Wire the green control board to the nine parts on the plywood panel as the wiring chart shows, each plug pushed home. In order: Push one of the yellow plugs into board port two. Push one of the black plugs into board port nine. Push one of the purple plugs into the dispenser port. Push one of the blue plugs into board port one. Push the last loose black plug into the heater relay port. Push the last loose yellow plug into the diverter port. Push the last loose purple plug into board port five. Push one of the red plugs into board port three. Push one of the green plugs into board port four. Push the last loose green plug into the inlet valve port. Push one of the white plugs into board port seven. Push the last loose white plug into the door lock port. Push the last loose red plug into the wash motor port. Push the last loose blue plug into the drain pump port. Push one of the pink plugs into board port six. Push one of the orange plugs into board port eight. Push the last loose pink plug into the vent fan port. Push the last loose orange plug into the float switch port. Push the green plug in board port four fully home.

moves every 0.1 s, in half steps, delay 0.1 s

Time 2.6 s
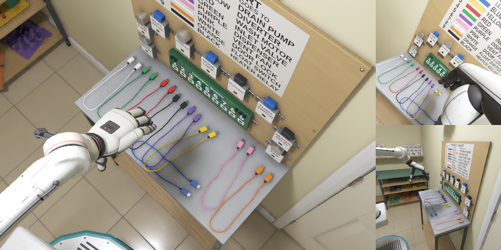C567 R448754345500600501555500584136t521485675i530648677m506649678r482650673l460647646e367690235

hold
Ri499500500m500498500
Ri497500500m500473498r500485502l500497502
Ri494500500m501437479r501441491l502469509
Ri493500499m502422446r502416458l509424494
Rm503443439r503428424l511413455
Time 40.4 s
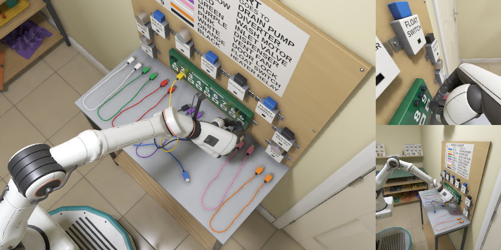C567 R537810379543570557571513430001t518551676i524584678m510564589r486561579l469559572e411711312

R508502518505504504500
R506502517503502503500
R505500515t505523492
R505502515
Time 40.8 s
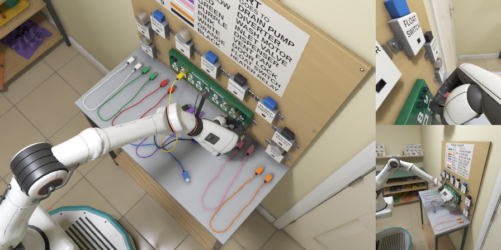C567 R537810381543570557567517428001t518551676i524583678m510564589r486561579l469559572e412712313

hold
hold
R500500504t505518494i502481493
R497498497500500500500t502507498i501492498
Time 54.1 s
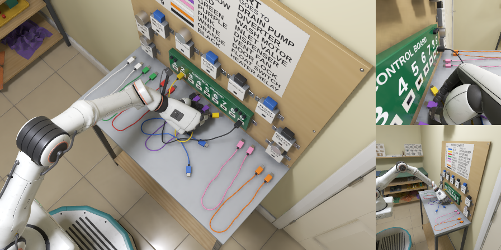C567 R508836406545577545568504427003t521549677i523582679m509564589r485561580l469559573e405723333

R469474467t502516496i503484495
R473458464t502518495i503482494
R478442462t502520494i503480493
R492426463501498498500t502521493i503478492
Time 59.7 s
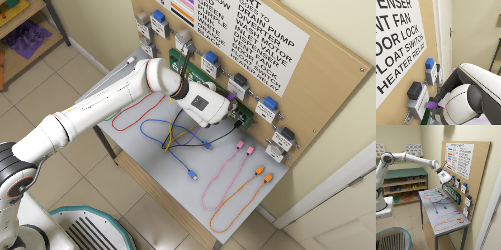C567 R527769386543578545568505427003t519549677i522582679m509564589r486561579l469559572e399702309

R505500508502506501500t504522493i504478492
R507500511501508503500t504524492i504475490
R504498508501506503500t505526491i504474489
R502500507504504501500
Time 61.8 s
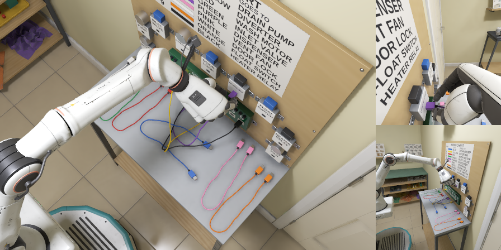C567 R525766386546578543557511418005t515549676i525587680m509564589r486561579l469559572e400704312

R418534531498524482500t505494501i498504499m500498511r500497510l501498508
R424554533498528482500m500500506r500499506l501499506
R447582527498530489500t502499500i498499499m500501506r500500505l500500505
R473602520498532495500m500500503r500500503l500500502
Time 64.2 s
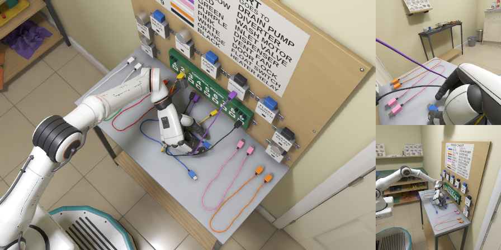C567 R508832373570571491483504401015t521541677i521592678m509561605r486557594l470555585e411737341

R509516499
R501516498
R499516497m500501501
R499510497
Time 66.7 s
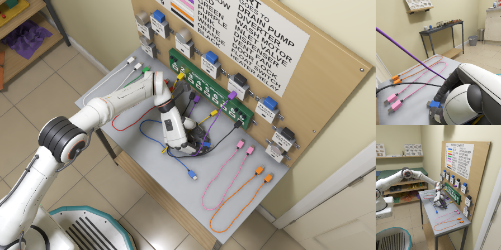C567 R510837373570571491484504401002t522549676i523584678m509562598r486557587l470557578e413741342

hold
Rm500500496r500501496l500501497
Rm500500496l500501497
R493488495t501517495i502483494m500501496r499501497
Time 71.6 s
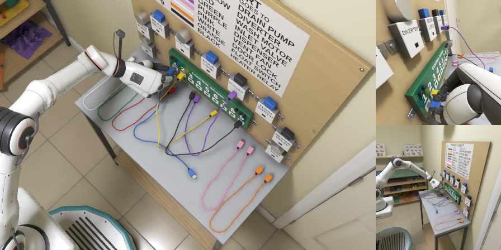C567 R478811435550568553572501431003t520550676i523584678m509564589r486561579l469560572e387717338

hold
hold
Rt502511497i502488496
Rt502510498i502489497
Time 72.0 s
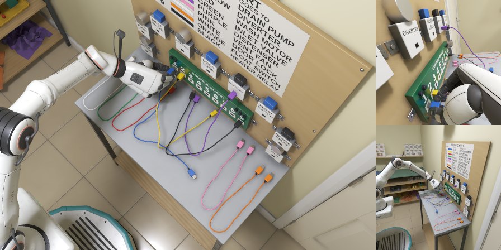C567 R478811435550568553572501431003t520550676i522584678m509564589r486561579l469560572e387717338

hold
Rt502510497
Rt502512496i502487496
R502500501503502499500
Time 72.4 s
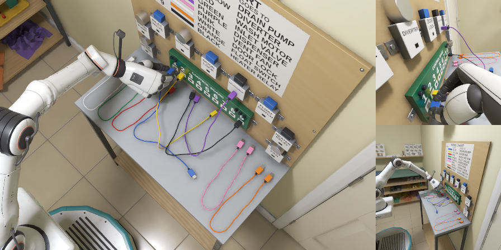C567 R478811435550568553572501431003t520550676i523584678m509564589r486561579l469560572e387717338

R504502506507506498500t502509497i501489496
R505502508507508498500t503511497i502486496
Rt503514496i502484495
R503500503502502501500t503517495i503482494
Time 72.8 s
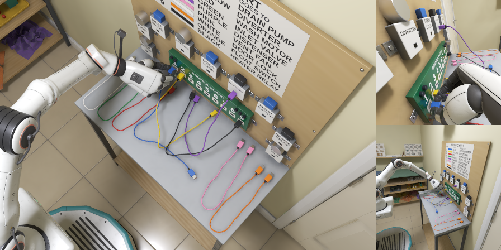C567 R479811436553566553569503428002t520550676i522584678m509564589r486561579l469560572e387719340

Rt503519494i503480493
R503498503503502503500t504521493i504478492
R504500506505506504500t504522493i504476491
R507500511507508505500
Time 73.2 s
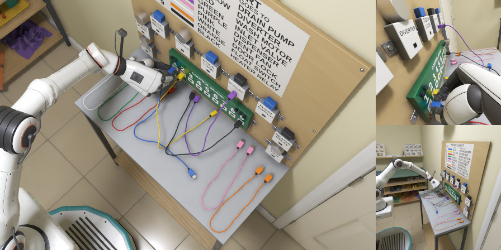C567 R479811436553566553568505426002t519551676i522584678m509564589r486561579l469560572e388720340

R508502514506508507500
R508502514505506504500
R508504514504502501500
R506502513
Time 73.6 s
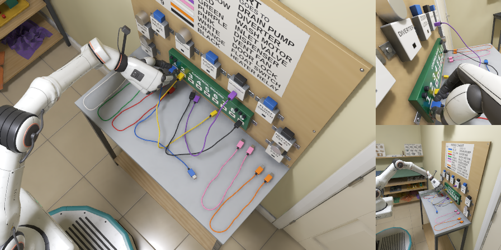C567 R480811437554566552563510423001t518552676i522584678m509564589r486561579l469560572e388722342

R507502511502500501500
hold
hold
R502500501t503511497i502486496
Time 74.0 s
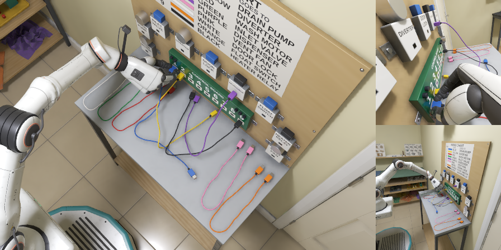C567 R480811438554566552562510423001t518552675i522585678m509564589r486561579l469560572e388722342

R500498494500500500500t500501500i500499500
R500496494t500499500i500501500
R500496496i500502500
R500494496t500499499i500502499
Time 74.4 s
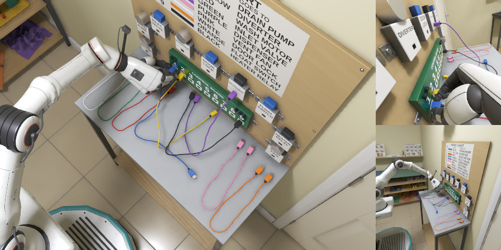C567 R480811437554566552562510423004t517550676i522586679m509564589r486561579l469560572e388722342

R498490495t500498500i499502500
R491484484t501492500i499506500m500500503r500499502l500499502
R485478471498496499500t503492501i499505500m500498509r500497509l501497507
R492472448494490498500m500499506r500498506l501498505
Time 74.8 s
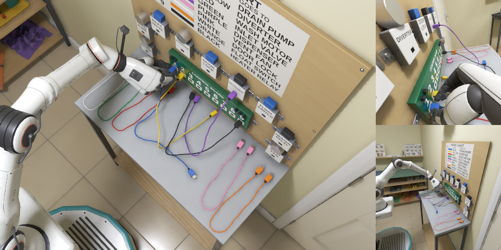C567 R478809435554566552563510423011t518545676i521590679m509564590r486560580l469559573e388720340

R504472427490484498500m500499509r500496507l501498508
R519474409487476500500t501499500m499501506r500497505l501499506
R528480402485474499500i500499500l501499506
R546502406487476501500t501500500m500500503r500500503
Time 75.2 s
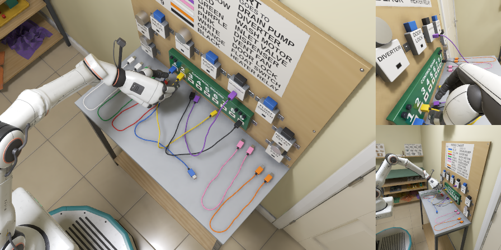C567 R480803419547569555574503433016t521541676i521593678m509563600r486556590l470556582e386708327

R560530424490478505500m500500503r500501502
R567552442492480505500m500500503r500501502
R562564455493484506500m500500503r500501502
R540572483495490507500
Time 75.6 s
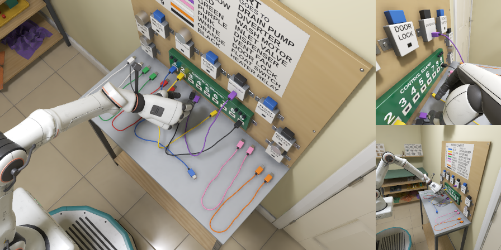C567 R493811404535575556584501446015t521541677i521593678m509562604r486556592l470556584e391703317

R517574511498494506500
R496562533499496504500
R484544543499498502500
R476526547
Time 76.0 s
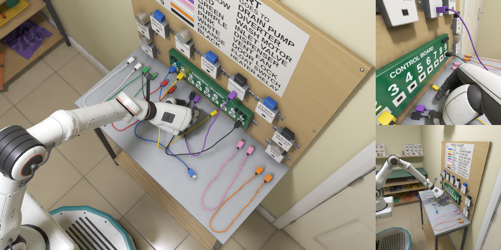C567 R494827409528578556587504451015t521541677i521593678m509562605r486557593l470556584e399711324

R476512542
R484502526m499500500
hold
hold
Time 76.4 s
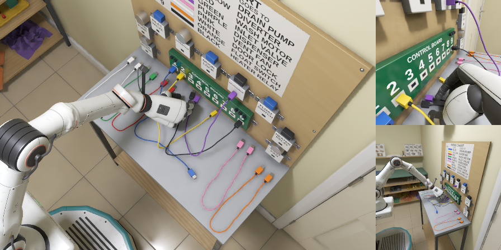C567 R491829415529578556587503451015t521541677i521592678m509562605r486557593l470556584e398713328

Ri501500500
R502500501
R504512506
R505524508
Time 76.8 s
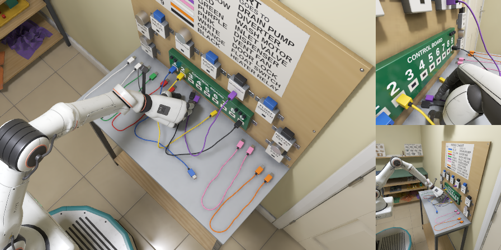C567 R492830415529578556587503451015t521541677i523592678m508562605r486557593l470556584e398713328

R504528508m499500500
R500522504
R495510509
R493502514i499500500
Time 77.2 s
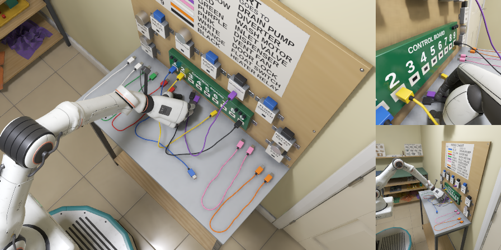C567 R492836418528578556587503451015t521541677i523592678m508562605r486557593l470556584e400717332

R496498522m501500500
R502498524503502499500i498501500
R505498526
R509498527500502500500i499505501
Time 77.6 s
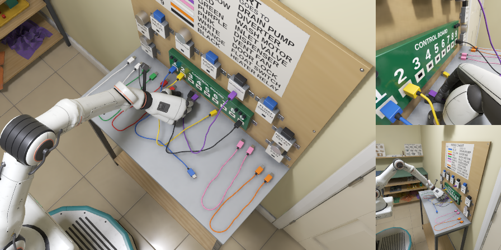C567 R491836421530577556586503450013t521541677i522588677m509562605r486557593l470556584e400719333

R511498521i498508502
R510496512i497513503
Ri499506501
Ri500501500
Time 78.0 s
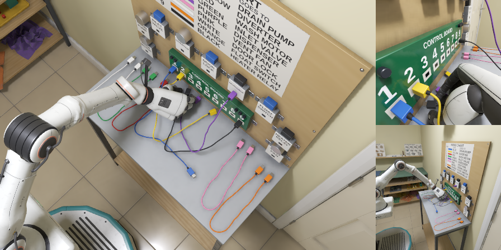C567 R492836424530578555586503449016t521541677i521594679m509562605r486557593l470556584e400721336

Ri500499499
hold
Ri500499500
hold
R498496499
hold
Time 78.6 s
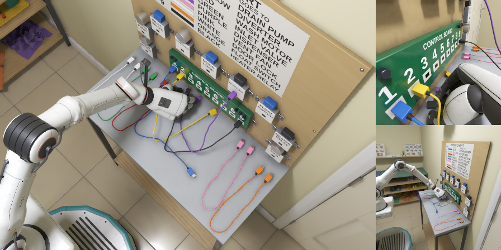C567 R492835424530578556586503449015t521541677i522592678m509562605r486557593l470556584e400721335

hold
hold
R505498498500498500500
R509498499500496500500
R508502501500496500500t501499501
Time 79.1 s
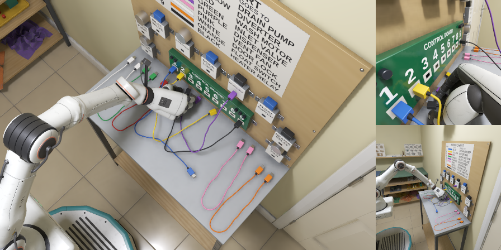C567 R493835425529578556587503450015t521541677i522592678m509562605r486557593l470556584e401721335

R504504500502496501500
R503502499
hold
Rt500501499
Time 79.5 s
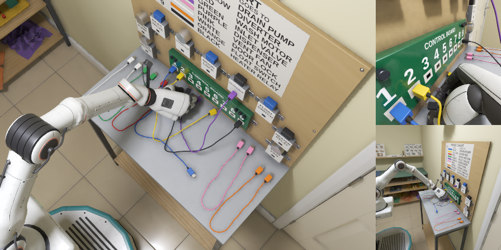C567 R494836425528577557588504452016t522540677i522592678m509562605r486557593l470556584e401722335

hold
hold
hold
Rt499500500i499501500
R498500499
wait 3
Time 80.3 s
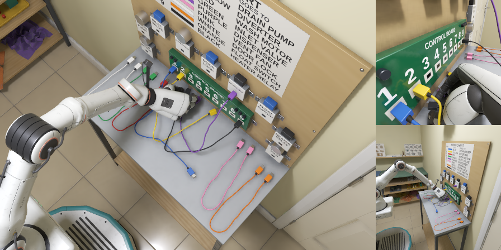C567 R494836425528577557588504452015t521541676i521592678m509562605r486557593l470556584e401722335

Rt500505500i500494500
R501502498
Ri501494500
Rt501504500i501494500
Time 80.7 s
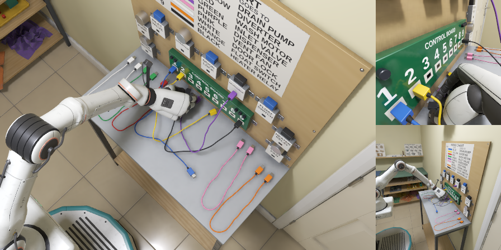C567 R494836425528577557588504452009t521545677i522588678m509562605r486557593l470556584e401722335

Rt501504500i501494500
Rt500504500i500494500
Rt500502500i500496499
Rt500509498i501489497m500500498r500500498l500500498
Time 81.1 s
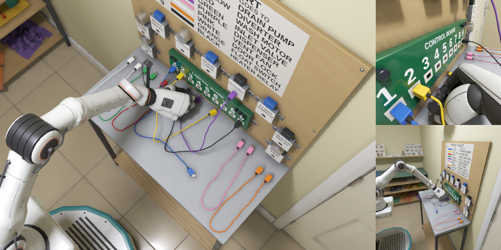C567 R494836425528577557588504452004t521547677i522583679m509562605r486557593l470556584e401722335

Rt501515496i502484495m500500495r500500496l500500496
Rt502517495i503482494r500500496l501500496
Rm500500495r500500496l501501496
Rm500500496r500500496l501501497
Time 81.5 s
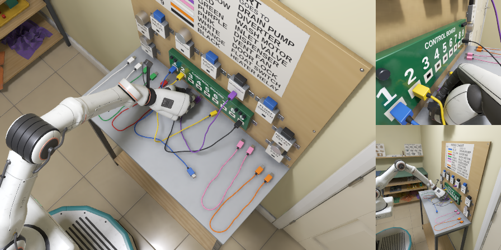C567 R494836425528577557588504452003t521548677i523582679m509563600r486557589l470556580e401722335

Rm500500496r500501496l501501497
Rm500500496r500501496l500501497
Rm500500496r499501496l500501497
Rm500500496r499501496l500501497
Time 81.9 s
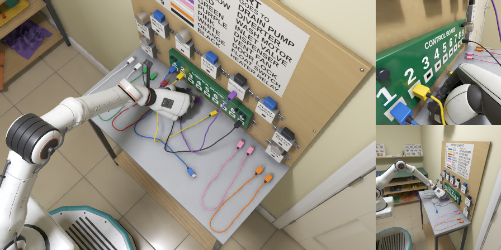C567 R494836425528577557588504452003t522548677i523582679m509563596r487558585l470558576e401722335

Rm500500496r499501497l500501497
R491498490t501519494i503480493m500500496r500502497
R477490476t501520494m500501496l500501498
R471482464r500502499
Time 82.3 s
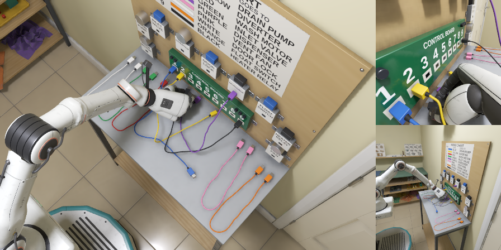C567 R492836424528577557588504452003t521548677i522581679m509563591r486559581l469559573e401721335

R476476457t502519494i503481493r499502499
R491470443500504500500t502521493i504479492
R515454426500506500500
R523436427500508500500
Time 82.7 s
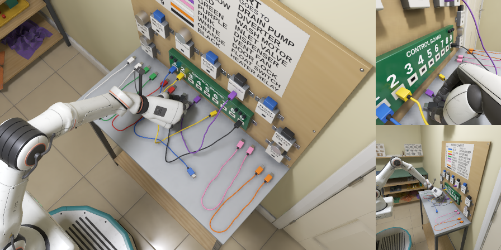C567 R489830413529577557587504450003t521548677i523581679m509564589r485561580l469560572e397713329

R519412437498510499500
R510402450498510499500
R505398453500510500500
R499398451500510500500
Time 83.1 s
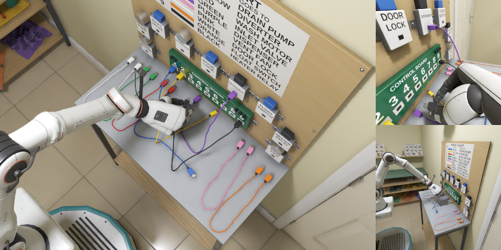C567 R492812400534576555583503445003t521548677i523581679m509564589r485561580l469560572e393703316

R492400446498510499500
R491404443498510499500
R493402440498510499500
R502410432500508500500
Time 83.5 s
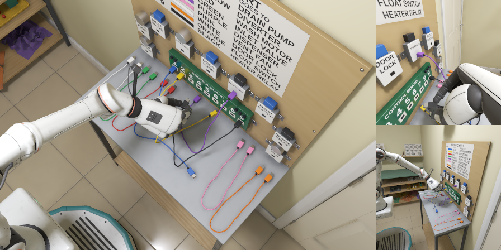C567 R491788387539576552578502438003t521548677i523581679m509564589r485561580l469560572e381693299

R517422425500508500500
R537442418497510501500
R555464416497510501500
R567480412500508500500t502518495i502482494
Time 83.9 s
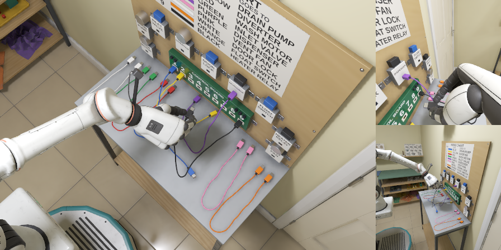C567 R497775372541576550575503434003t521548677i523581679m509564589r485561580l469560572e376690291

R571488413501508498500t502520494i502480493
R574494415499510497500t502521493i503479492
R576502422499508497500
R583512433501508498500
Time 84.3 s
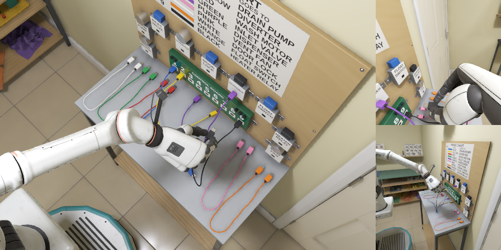C567 R513774354544576547571503430003t521548677i523581679m509564589r485561580l469560572e379690288

R588524441501508498500
R593536451499506497500
R594544460499506497500
R596546472
